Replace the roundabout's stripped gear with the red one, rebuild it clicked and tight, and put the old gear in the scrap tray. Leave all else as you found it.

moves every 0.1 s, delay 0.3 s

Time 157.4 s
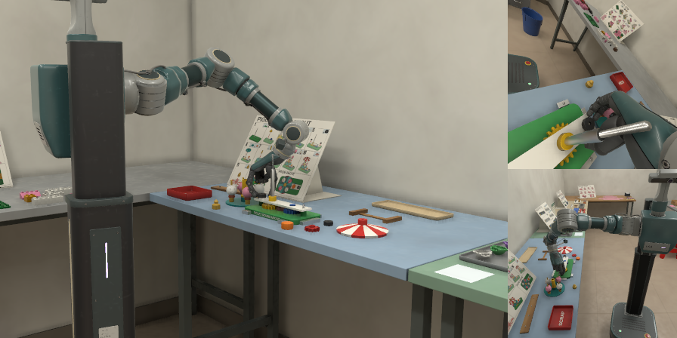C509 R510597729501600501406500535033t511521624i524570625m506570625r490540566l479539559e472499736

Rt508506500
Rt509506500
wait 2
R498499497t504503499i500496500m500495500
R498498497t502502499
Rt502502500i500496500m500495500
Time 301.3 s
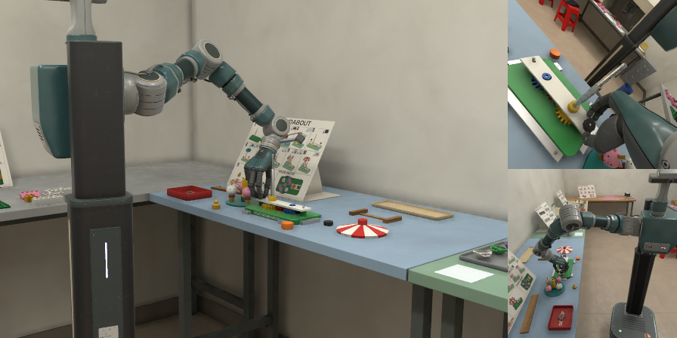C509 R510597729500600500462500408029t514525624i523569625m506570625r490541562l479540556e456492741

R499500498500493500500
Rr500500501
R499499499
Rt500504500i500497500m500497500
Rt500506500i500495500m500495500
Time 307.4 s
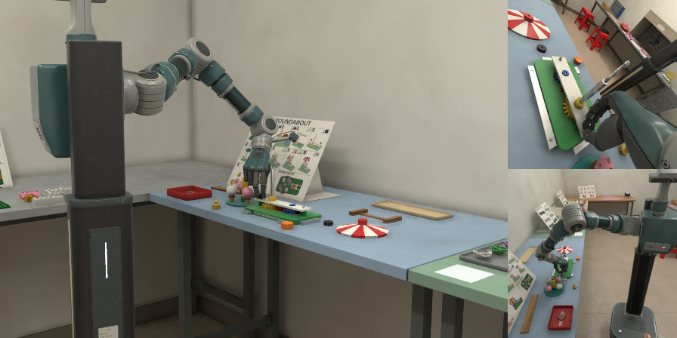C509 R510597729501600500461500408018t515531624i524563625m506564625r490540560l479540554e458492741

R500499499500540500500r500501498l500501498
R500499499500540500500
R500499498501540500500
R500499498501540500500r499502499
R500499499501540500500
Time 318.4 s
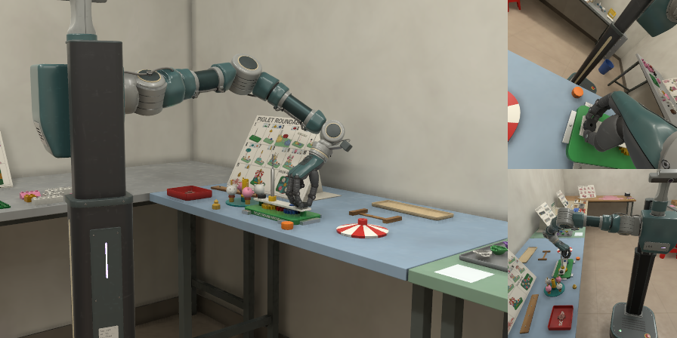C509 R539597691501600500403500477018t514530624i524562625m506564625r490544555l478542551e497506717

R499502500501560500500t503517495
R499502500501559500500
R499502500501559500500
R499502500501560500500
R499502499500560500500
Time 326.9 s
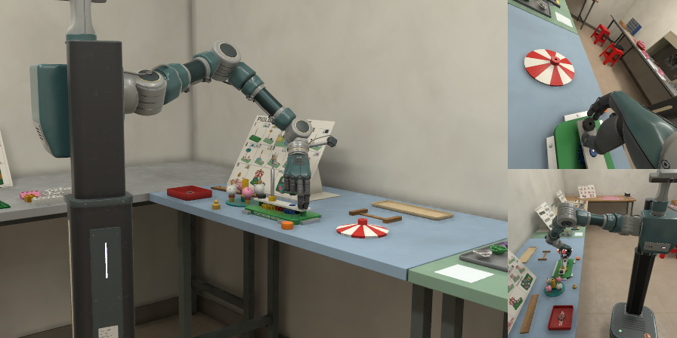C509 R539597692500600500493500400033t515523624i523571626m506571625r490540566l479539559e477494731

Ri500494500m500495500
Rt500505500i500494500m500494500
Rt500504500i500494500m500495500
Rt500499500i500499500m500494500
Rt500505499i500496499m500498499
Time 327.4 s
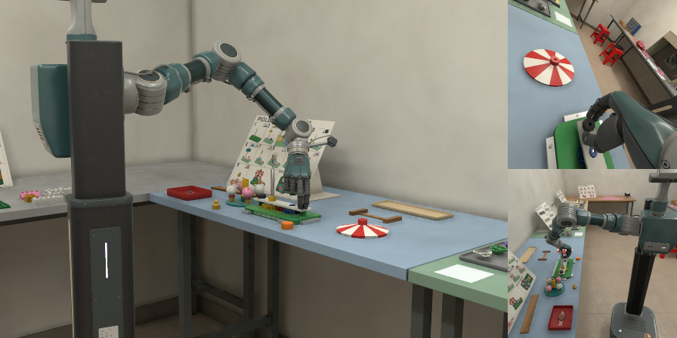C509 R539597692500600500493500400024t515527624i523566626m506566626r490540566l479539559e477494731

Rt501512496i499493497m500496497r500501498l500500498
Rt501516496i499492497m500495497r500500497l501500497
R500499499500516500500t501512497i499493498
R500499499501538500500r500500497l501501497
R501499498501551500500i499492498r500500497
R500499498501555500500t503513496i498491497m500494497l500500498
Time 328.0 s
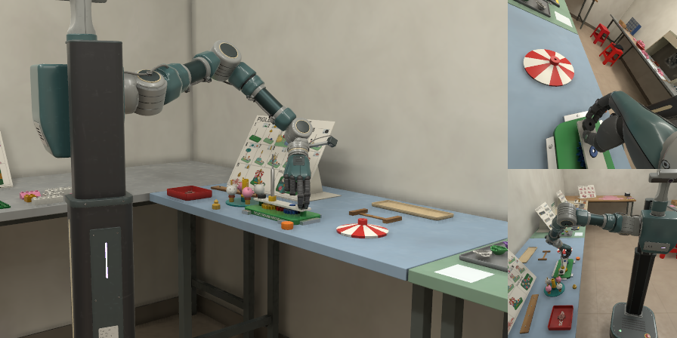C509 R539597692500600500484500401020t514529624i524564626m506563625r491540563l479539557e479495731

R500499498501556501500t504515496i498491497m500492497r500500497l500500498
R500499498501556501500t504516495l500500498
R499499498501556501500t504516495m499492497r499501497l500501498
R499499497501556500500t505516495l500501498
R499499497501557500500
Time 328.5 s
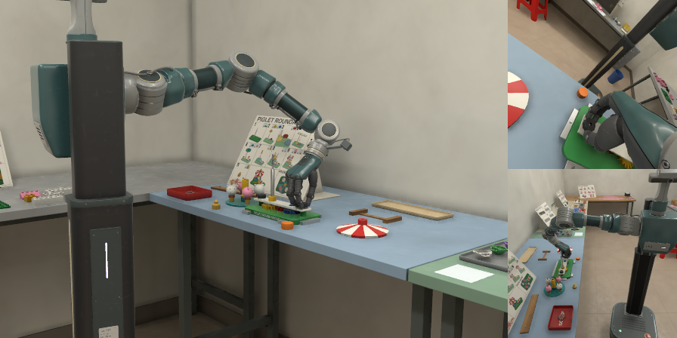C509 R539597692500600500409500458019t514529624i524563625m507563625r491540559l479540553e494503720

R499499497500557500500r500501499l500501499
R498499497500556500500
R498499497501556500500
R498499497501557500500i498491497r500502499
R498499497501557500500
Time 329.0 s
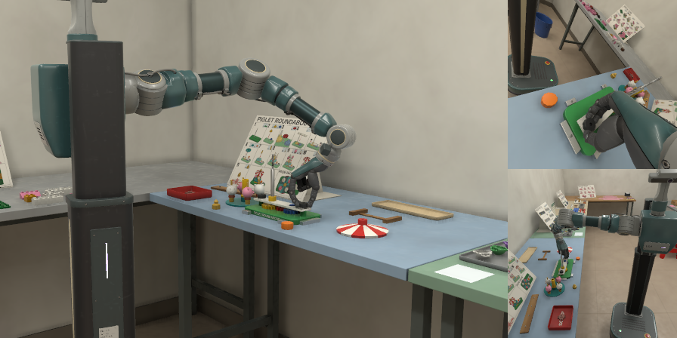C509 R539597691500600500423500563019t514529624i524563625m506563625r490541557l478542551e500507713

R498499498500557500500
R498499498500557500500
R498499498500557500500
R498499498500557500500e483482515
R498499498500557500500
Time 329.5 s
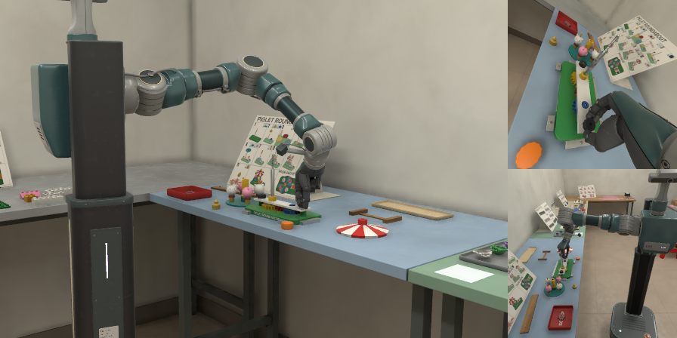C509 R539597691500600500504500600019t514530624i523564625m506563625r490543556l478542551e497502715

R498499498499557500500
R498499498499556500500
R498499499500555500500
R497499499500540501500
R497499499499518501500
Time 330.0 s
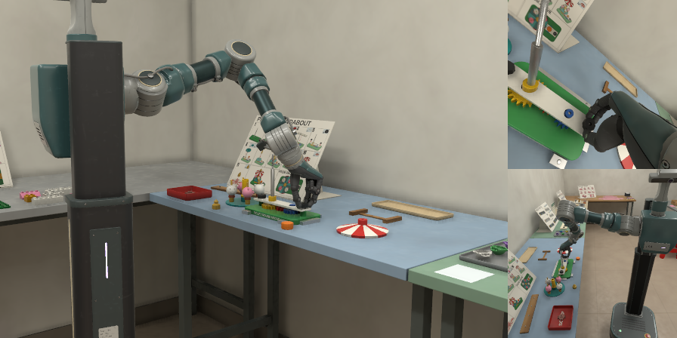C509 R539597691500600500588500548019t516530624i524564626m506563625r490543556l478542551e487491723

R498499498499504500500
hold
hold
hold
hold
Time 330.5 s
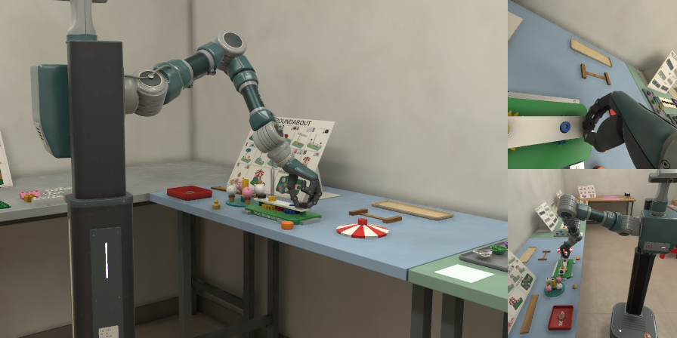C509 R539597691500600501599500513019t516530624i524564626m506563625r490543556l478542551e482486725

hold
hold
Rt501515496i498488497
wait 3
R498499499500498500500t501509498i499493498m500496499
R499498499500497500500t500502500i500499500m500499500
R499498499499493500500t500499500i500501500m500501500
R499499499499486500500t500499500i500501500
R499499499500469500500t500498499i500502499m500502499
R500499500500453500500t500497499i500502499m500502499
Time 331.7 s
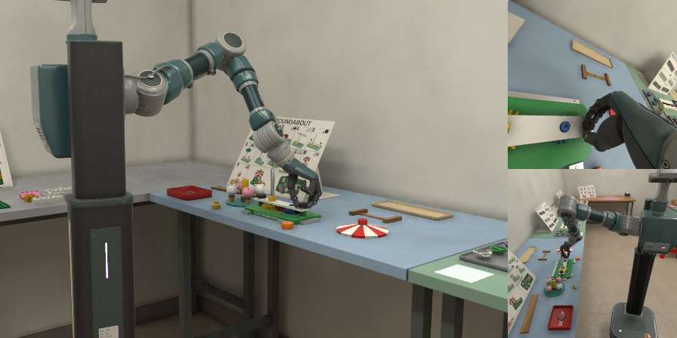C509 R539597691500600500598500520022t516528624i524566626m506565626r490543556l478542551e482487725

R500500499500445500500t500495500i500506500m500506500r500498502l500499502
R499500499500443500500i500504500r500499504l501497503
R499500498500443500500i500502500m501503500r500497504l501498505
R499500499500443500500r500499505
R499500499500443500500i500499500r500500504
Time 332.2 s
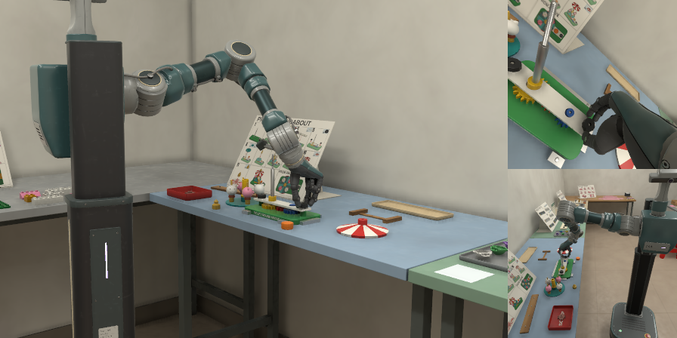C509 R539597691500600499556500583032t515524624i524572626m506570625r490542558l478540553e492497720

R499500499500443500500r500500504l500500502
R499500499500443500500r500500502
R499500500500444500500r500500502l500500502
R499499500500444500500r500500502l500500502
R500499500500444500500
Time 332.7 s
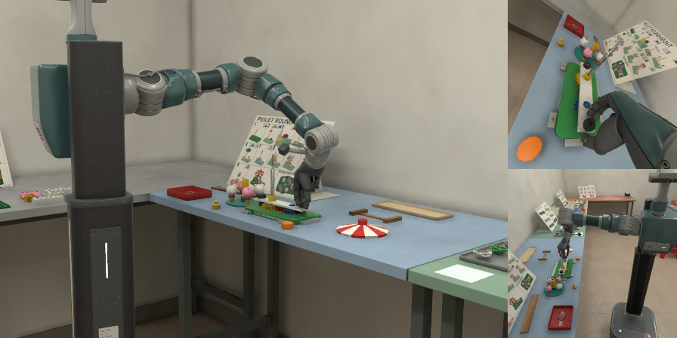C509 R539597691501600500457501590033t515523624i524571626m507571625r490540564l479539558e499506713

R499499501500444500500
R499499501499444500500
R499499501499444499500
R499499501499444499500
R498499501499443500500
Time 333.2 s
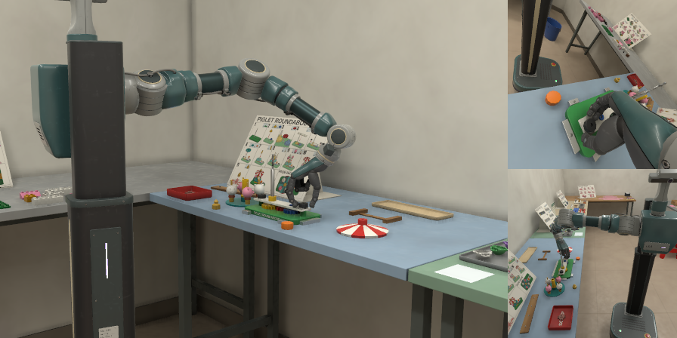C509 R539597691500600501400500509033t515523624i524571626m507571625r490540566l478539559e498507715

R498499501499443500500
R498500500499444499500
R498500500500446499500
R498499500500454499500
R498499500499465499500
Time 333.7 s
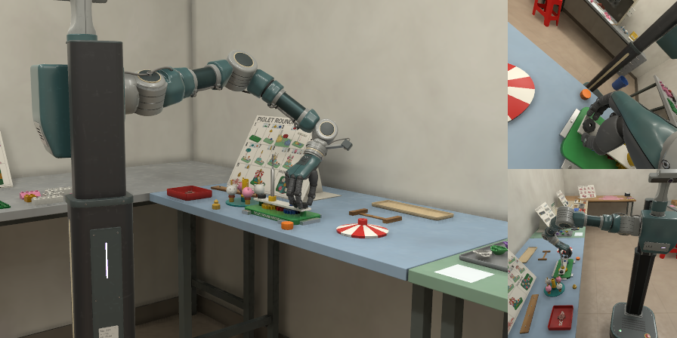C509 R539597691500600500442500419033t515523624i524571626m507571625r490540566l478539559e486499726

R498500499499481499500
hold
R499500499500499500500
R499499499
R499499499
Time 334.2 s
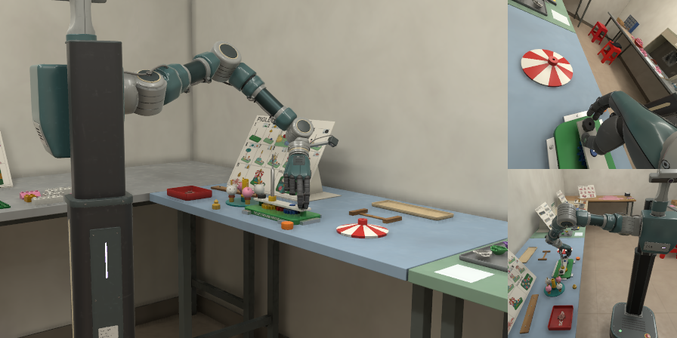C509 R539597692500600500490500400033t515523624i524571626m507571625r490540566l478539559e477494732

Rt500502500i500496499m500498500
Rt500504500i500494499m500495500
Rt500504500i500495500
Rt500504500i500496500m500495500
Rt500504500i500496500m500495500
Ri500501500m500495500
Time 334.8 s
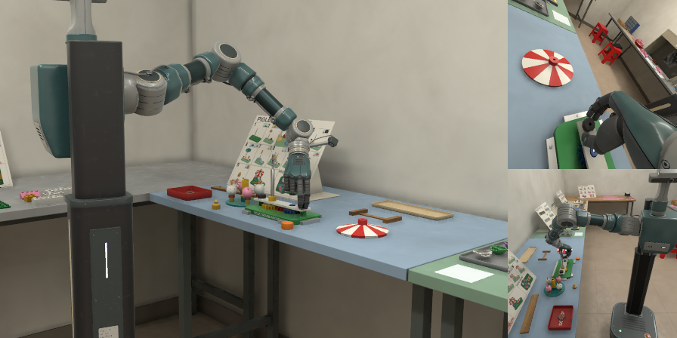C509 R539597692500600500491500400026t515525624i524566625m507567625r490540566l478539559e477494732

Rt500503499i499498499m500499499
Rt500510498i499495499m499497498r500500497l501500498
Rt501514496i499493498m499494497
Rr500500497l501500497
R499499499500504500500t501514496i499492498m500492497r500500497
R500500498501523500500l500500498
R500500498501543500500t501514496i499491498r500500497l500500498
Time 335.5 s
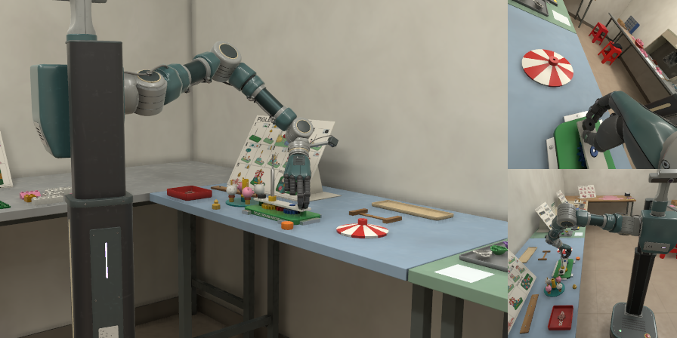C509 R539597692500600500491500400020t515529624i524564625m506564625r490540564l479539558e477494732

R500500498500553500500t502515495m500492497r500500497l500501498
R500500498500555501500t502516495l500501498
R499500498501556501500t503516495r500501497l500501498
R499500498501556500500l500501498
R499500498501556500500
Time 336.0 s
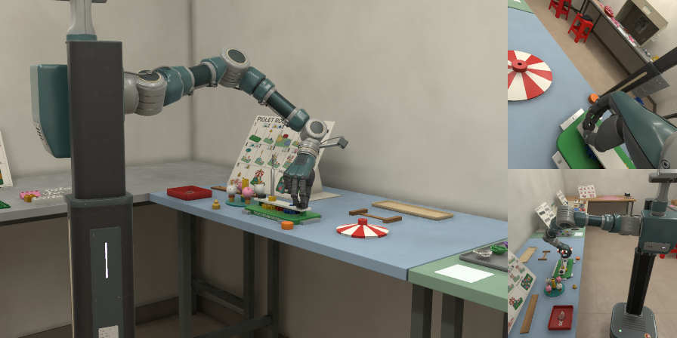C509 R539597692501600499435500424019t514529624i524563625m506564625r491540559l479540554e489501724

R499500498501556500500i498493498m499491497r499501499l500501499
R499500498501556500500
R499500498501557500500
R498500498501557500500t505516496r500501499
R499500498501556500500
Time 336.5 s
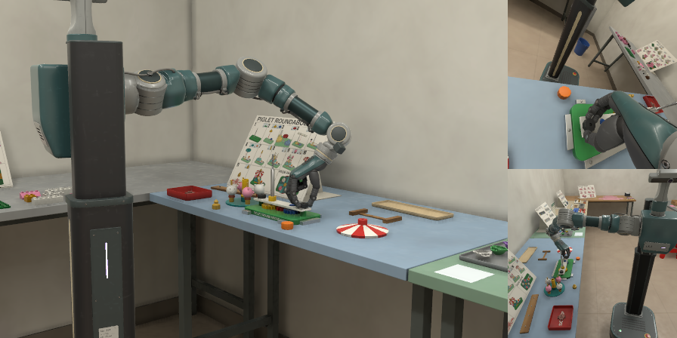C509 R539597691500600499401500515019t514529624i524563625m506564625r490542557l478541552e499507714

R499500498501556500500
R498500498500557500500
R498500498500557500500
R498500498500556500500
R498499498500556500500
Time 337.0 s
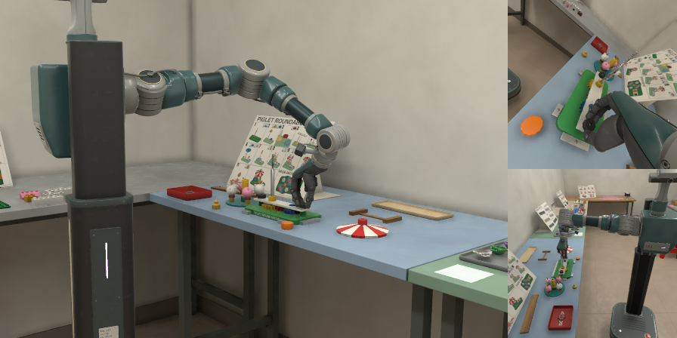C509 R539597691500600500461499592019t515530624i524563625m506564625r490543556l478542551e499505714

R498499498500557500500
R498500499499557500500
R498499499499556500500
R498499499500556500500t502516495i498491497m500492497
R498499499500552500500
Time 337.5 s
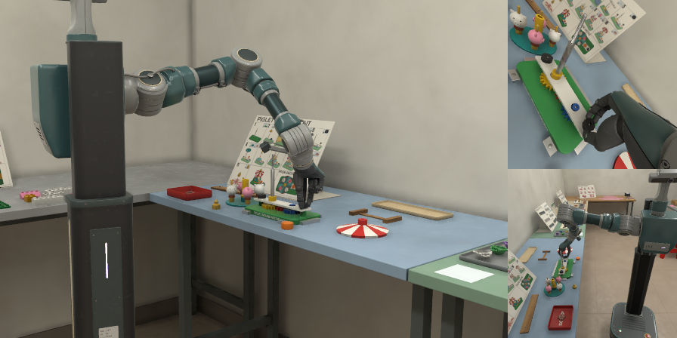C509 R539597691500600501559499581019t516530624i524564626m506563625r490543556l478542551e491495720

R497499499499533500500
R498499499499513500500
hold
hold
R498499499500499500500t501512497i499493498m500494498
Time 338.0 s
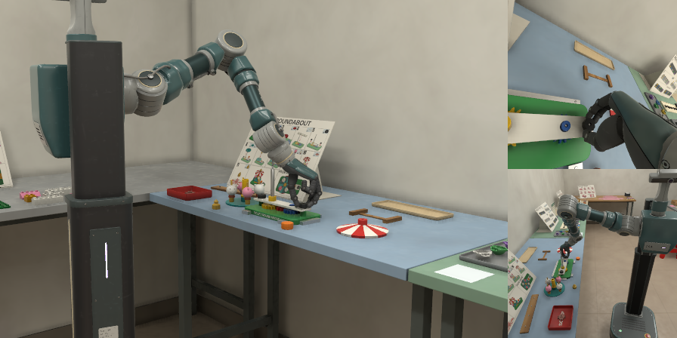C509 R539597691501600500599499514019t516530624i524564625m506564625r490543556l478542551e482486725

R498499499500497500500t500504499i500497499m500498499
R499499499500493500500t500499500i500501500m500501500
R499499499500487500500t500499500
R500499499500470500500t500498500i499501500m500501500
R500500499500453500500t500497500i500502500m500502500
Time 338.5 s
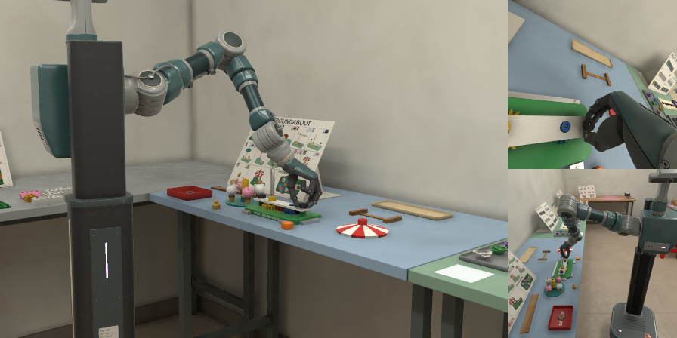C509 R539597691500600500598500518021t516529624i524566626m506565626r490543556l478542551e482486725

R499500498500445500500t500495500i500505500m500506500r500499501l500499501
R499500499500444500500r500497503l500498504
R499500499500443500500i500502500r500498506l500499503
R499500499500443500500t499499500l501498503
R500500499500443500500m501500499r500500503l501499504
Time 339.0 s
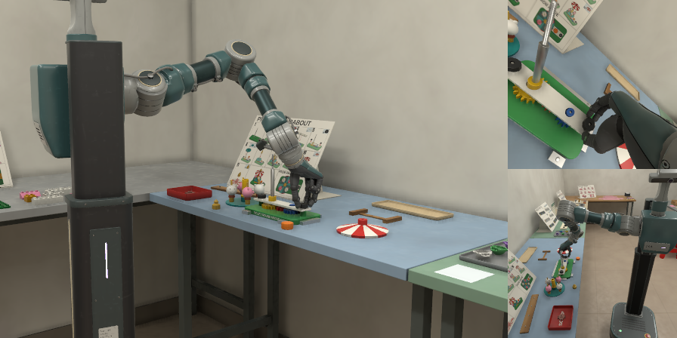C509 R539597691500600500557500582032t516524624i524571626m506570626r490541557l478540553e492496720

R500500499500443500500r500500502
R499500499500444500500r500500502l500501503
R499499500500444500500r500500502l500500502
R500499501500444500500r500500502
R500500500500444500500r500500502
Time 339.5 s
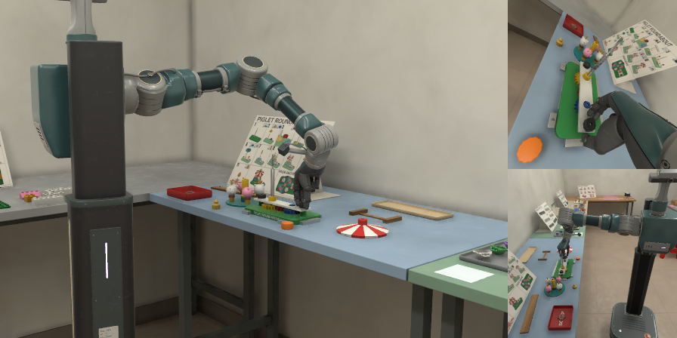C509 R539597691500600500458501591033t515523624i524571626m507571625r490540563l479539558e499506713

R499500500500444500500
R499499501500444500500
R499499501499444499500
R499499501499444499500
R498499501499444499500
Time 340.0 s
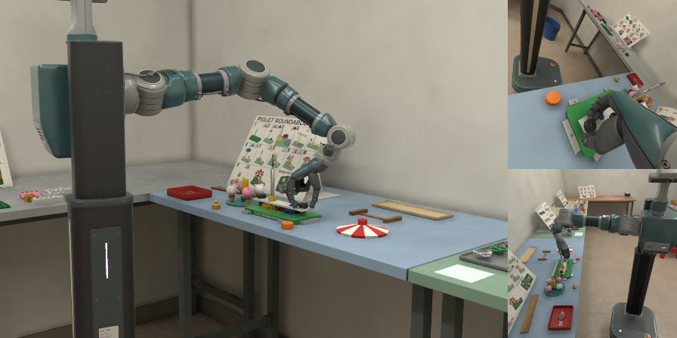C509 R539597691500600501400500500033t515523624i524571626m507571625r490540566l478539560e499507714

R498499501499444500500
R498500500499444500500
R498500500499445499500
R498500500500454499500
R498499500500466499500
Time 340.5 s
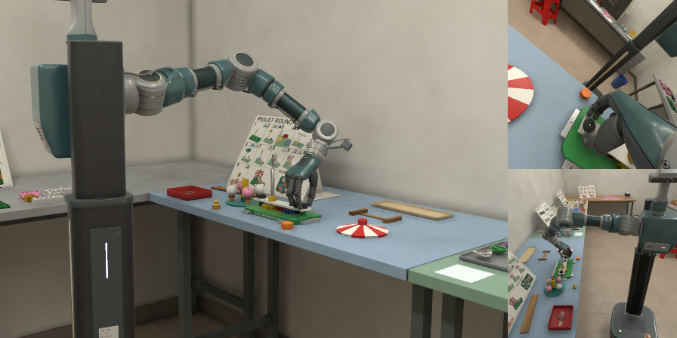C509 R539597691500600500440500420033t515523624i524571626m507571625r490540566l478539560e487500725

R499499499500481499500
hold
hold
Rt500503500i500496499m500498500
Rt500505500i500494499m500496500
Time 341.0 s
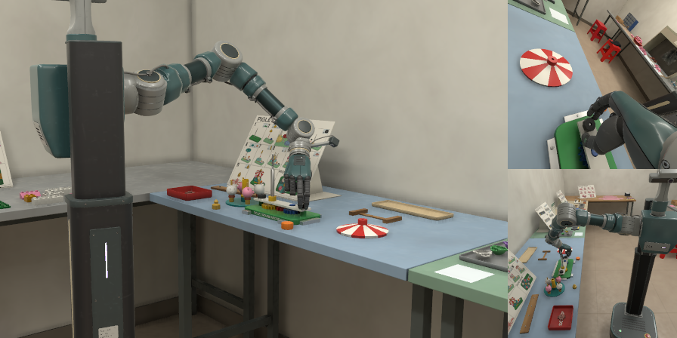C509 R539597692500600500489500401033t515523624i524571626m507571625r490540566l478539560e478494731

Rt500505500i500495500m500496500
R499500499500500500500t500504500i500496500m500496500
Rt500504500i500496500m500496500
Rt500499500i500501500m500496500
Rt500501500i500499500m499500500
R499500499t501507498i499496499m499498499r500500499l500500499
